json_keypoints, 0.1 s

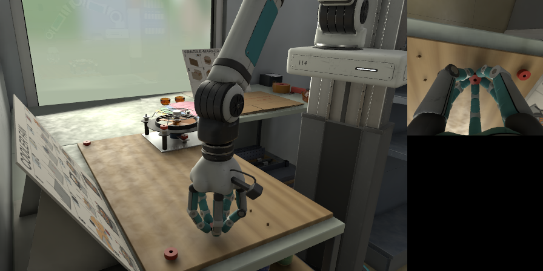R 664 70 859, 0 0 -100, 49 -87 0, 19, tips 0 -18 146, 17 -6 146, 10 14 147, -10 14 146, -16 -6 146. Base. Camera 1072 445 1243, -66 -67 -33, -71 70 1
{"arm": {"points": [664.1, 70.1, 979.2, 654.8, 87.1, 859.2, 674.0, 53.2, 859.2], "thumb": [0.0, -18.2, 146.2], "index": [16.8, -5.6, 146.4], "middle": [10.0, 14.4, 146.8], "ring": [-9.6, 13.6, 146.0], "little": [-15.9, -6.0, 145.8]}, "base": [0.0, 0.0, 0.000]}

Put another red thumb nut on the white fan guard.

{"arm": {"points": [628.4, 32.9, 988.6, 621.4, 42.3, 868.6, 635.6, 23.1, 868.7], "thumb": [0.0, -10.1, 142.0], "index": [5.5, -1.8, 140.2], "middle": [2.8, 3.2, 139.7], "ring": [-2.8, 4.3, 140.2], "little": [-5.9, -1.9, 140.0]}}
